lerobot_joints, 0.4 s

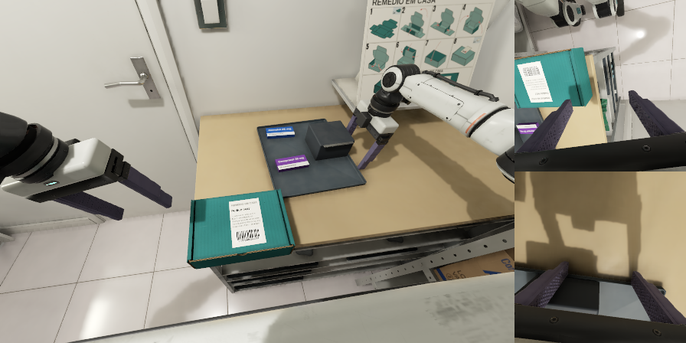R joints 70 47 -73 58 81 -85 -83, 561 -405 859, -1 6 -100, -100 -5 1, 112. L joints 66 63 -55 131 92 -92 66, 359 195 1002, 9 -24 -97, 1 97 -24, 100. Torso joints 390. Base. Head -8 52. Camera 144 -11 1352, 61 -9 -79, -14 -99 0
{"right_j1.pos": 70.5, "right_j2.pos": 46.7, "right_j3.pos": -72.5, "right_j4.pos": 58.3, "right_j5.pos": 80.8, "right_j6.pos": -85.4, "right_j7.pos": -83.1, "right_grip.pos": 87, "left_j1.pos": 65.9, "left_j2.pos": 62.7, "left_j3.pos": -54.6, "left_j4.pos": 131.2, "left_j5.pos": 92.0, "left_j6.pos": -92.4, "left_j7.pos": 65.5, "left_grip.pos": 78, "t1.pos": 390.4, "forward.pos": 0.0, "left.pos": 0.0, "turn_left.pos": 0.0, "pan.pos": -8.0, "tilt.pos": 52.1}

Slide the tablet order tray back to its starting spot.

{"right_j1.pos": 70.3, "right_j2.pos": 41.9, "right_j3.pos": -71.9, "right_j4.pos": 60.1, "right_j5.pos": 80.3, "right_j6.pos": -85.6, "right_j7.pos": -75.1, "right_grip.pos": 87, "left_j1.pos": 65.8, "left_j2.pos": 62.9, "left_j3.pos": -54.5, "left_j4.pos": 131.2, "left_j5.pos": 92.1, "left_j6.pos": -92.3, "left_j7.pos": 65.3, "left_grip.pos": 78, "t1.pos": 390.4, "forward.pos": 0.0, "left.pos": -0.1, "turn_left.pos": 0.0, "pan.pos": -8.1, "tilt.pos": 52.0}
